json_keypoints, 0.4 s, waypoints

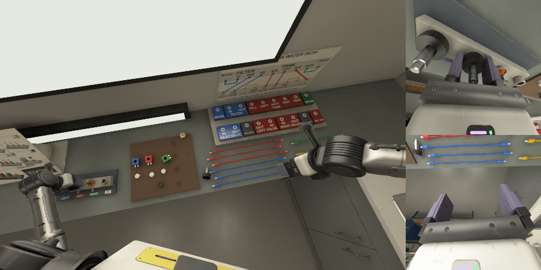R 370 -269 331, 7 5 -100, 52 -85 -1, 94. L 127 629 61, 0 0 -100, 62 -78 0, 40. Base. Head 12 69. Camera 215 12 836, 36 8 -93, 21 -98 0
{"right": {"points": [362.2, -275.0, 451.0, 340.2, -219.9, 332.2, 399.8, -317.1, 330.7]}, "left": {"points": [126.8, 628.5, 180.9, 145.6, 605.6, 60.8, 108.3, 652.6, 61.0]}, "base": [0.0, 0.0, 0.000], "head": [0.211, 1.199]}

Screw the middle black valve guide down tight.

{"right": {"points": [362.0, -275.1, 451.0, 340.1, -220.1, 332.1, 399.7, -317.3, 330.8]}, "left": {"points": [125.4, 628.6, 181.9, 119.8, 603.4, 61.8, 132.2, 654.2, 61.9]}}
